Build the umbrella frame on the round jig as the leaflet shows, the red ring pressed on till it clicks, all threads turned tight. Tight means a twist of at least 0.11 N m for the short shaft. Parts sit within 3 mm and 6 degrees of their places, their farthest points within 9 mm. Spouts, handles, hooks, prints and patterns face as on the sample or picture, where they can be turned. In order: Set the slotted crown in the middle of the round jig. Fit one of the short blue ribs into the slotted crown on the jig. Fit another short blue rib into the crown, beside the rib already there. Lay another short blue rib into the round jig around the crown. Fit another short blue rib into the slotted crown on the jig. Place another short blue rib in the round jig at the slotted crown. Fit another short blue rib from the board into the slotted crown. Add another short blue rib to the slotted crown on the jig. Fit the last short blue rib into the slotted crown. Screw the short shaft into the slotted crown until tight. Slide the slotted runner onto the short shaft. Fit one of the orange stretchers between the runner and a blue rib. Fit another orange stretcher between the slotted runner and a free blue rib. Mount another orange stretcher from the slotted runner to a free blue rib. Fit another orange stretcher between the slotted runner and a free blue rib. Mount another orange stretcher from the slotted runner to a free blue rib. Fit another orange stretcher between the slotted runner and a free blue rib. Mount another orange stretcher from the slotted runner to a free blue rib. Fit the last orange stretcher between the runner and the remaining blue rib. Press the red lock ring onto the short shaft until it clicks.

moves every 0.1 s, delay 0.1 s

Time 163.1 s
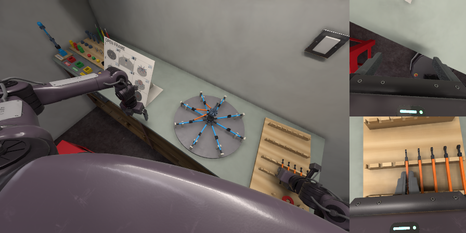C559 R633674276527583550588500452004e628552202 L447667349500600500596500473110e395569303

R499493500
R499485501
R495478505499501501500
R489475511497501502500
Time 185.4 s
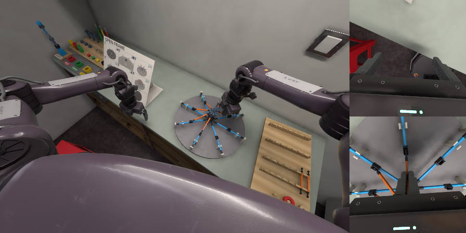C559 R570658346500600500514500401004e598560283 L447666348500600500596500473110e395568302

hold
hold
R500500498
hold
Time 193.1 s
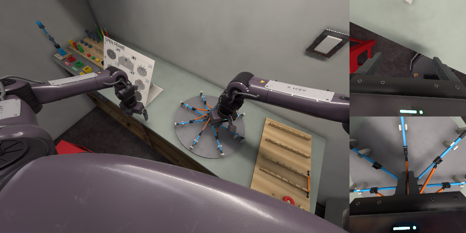C559 R556654326500600500401500485004e604555280 L447666348500600500596500473110e395568303

R501500499
hold
R501501499
R502503499501500501500
R502508499
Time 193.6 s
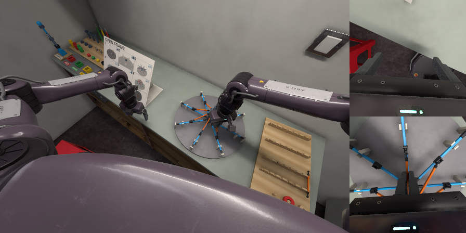C559 R556655327500600500401500485004e604555280 L447666348500600500596500473110e396568303

R501511498
R500509499
R500504499500500500516
R500501499
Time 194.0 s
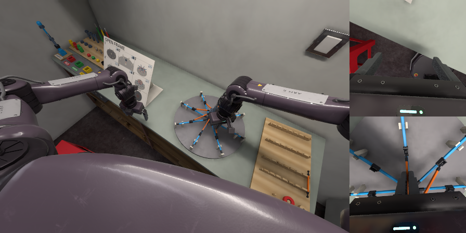C559 R556659327500600501401500485004e604557280 L447666348500600500596500473110e395568303

hold
hold
hold
hold
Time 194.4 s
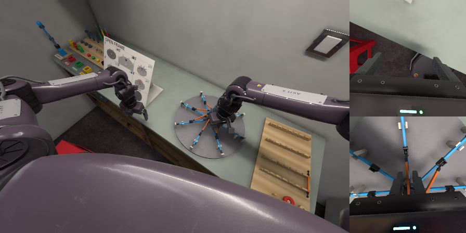C559 R556659327500600500401500485020e604558280 L447666348500600500596500473110e396568303

R501498498
R501492498
R502486498500499500500
R507483494499495500500
R515483489497489499500
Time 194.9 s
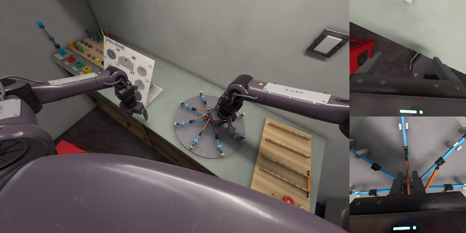C559 R556656326500600500401500485020e605556279 L447666348500600500596500473110e396568303

R529490479495479498500
R542499470493470497500e517487484
R552504464492464496500e518487482
R557505461492462495500e519489478
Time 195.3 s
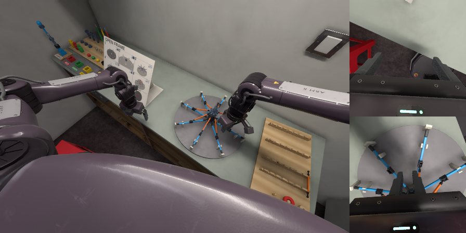C559 R568652318504600494410501456020e611551274 L447666348500600500596500473110e396568303

R558506460493461494500e521490474
R558505462495461492500e519491473
R559504462496461491500e519491469
R558504463496461491500e522499458
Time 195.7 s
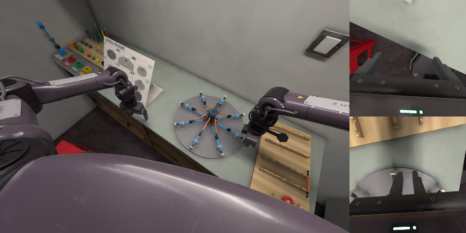C559 R593655301518598490450500414020e620546262 L447666348500600500596500473110e395568303

R557505465498462491500e525510442
R555505466499463491500e521513429
R548503470500467492500e515510426
R540502475502472493500e505507426
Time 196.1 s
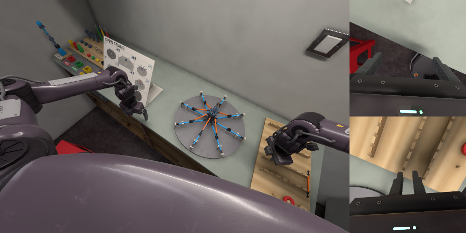C559 R617657286534594502505500400020e630548236 L447666348500600500596500473110e395568303

R535503479502475494500e497508428
R533503480502476494500e490506431
R534502479503475494500e485498438
R534502479504475495500e484489451
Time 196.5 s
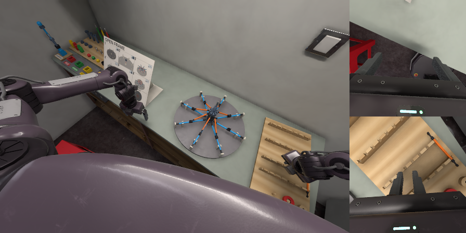C559 R634659277538590518543500410020e629551204 L447666348500600500596500473110e395568304

R537504477504473495500e486484466
R540506478506469494500e489485477
R535510479506471495500
R523516485505479497500
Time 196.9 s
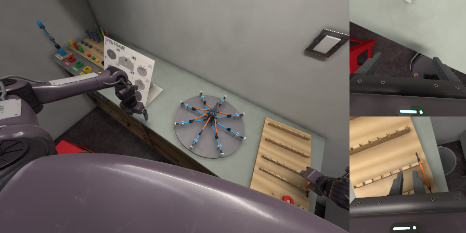C559 R650661267534586538575500434020e622546187 L447666349500600500596500473110e396568304

R511516492503487498500
R503509498
hold
hold
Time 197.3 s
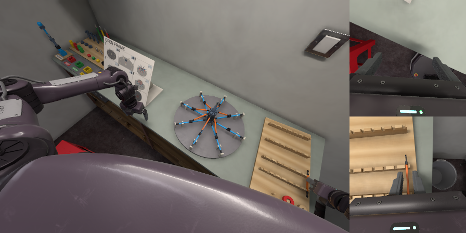C559 R657667263527583549588500452020e623546189 L447666349500600500596500473110e395568304

hold
hold
hold
R499502500
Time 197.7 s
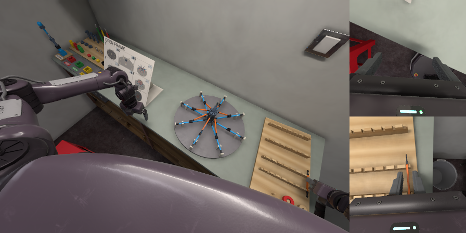C559 R657667263528583549587500451020e623546190 L447666349500600500596500473110e395568304

R499506500
R499512499500500501500
R499515499e507505519
R500511499e507503517 Le501503500
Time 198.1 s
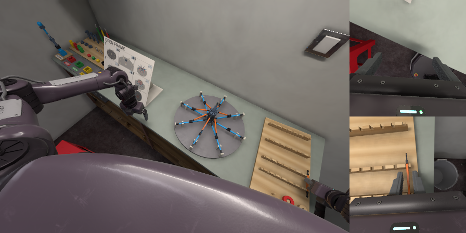C559 R657670263527583549587500451020e624547192 L447666349500600500596500473110e396568304

R499506499500500500480
R499502499
hold
hold
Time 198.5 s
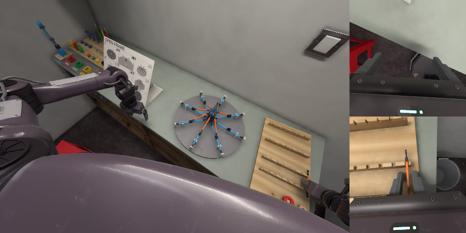C559 R657674263526583549587501452020e626548197 L447666349500600500596500473110e395569303

hold
hold
R499498499
R499492500
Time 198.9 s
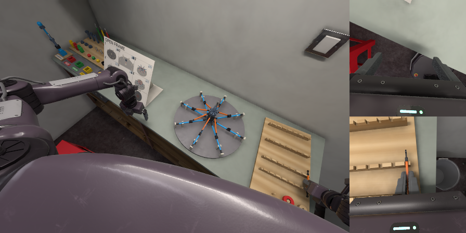C559 R657674263527583549587501452004e626548197 L447666349500600500596500473110e395569304

R498485500500501500500
R494480504499504500500
R487479509498508501500
R475483519496515503500
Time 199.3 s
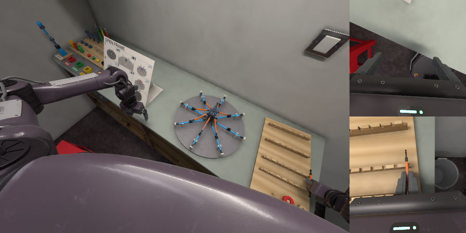C559 R656668263528583548586501449004e624545193 L447666349500600500596500473110e395569304

R463489528494521505500
R455492534493525506500
R452491536493526507500
R452490537494526507500
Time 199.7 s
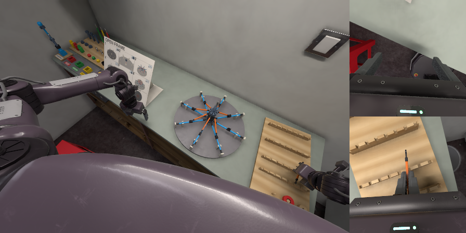C559 R642663275533589532568501426004e626548197 L447666349500600500596500473110e396569304

R452490536495526507500
R451490536496526508500
R448489538496527509500e494516580
R446489539497528510500e485512579
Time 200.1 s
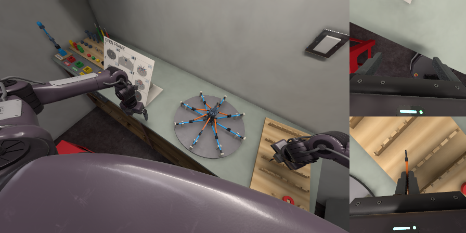C559 R621659291532594513535501406004e630557224 L447666348500600500596500473110e395568303

R445489541498528510500e480500574
R444490540499528510500e475489569
R445489540500528510500e471481562
R446489540502528510500e470481551
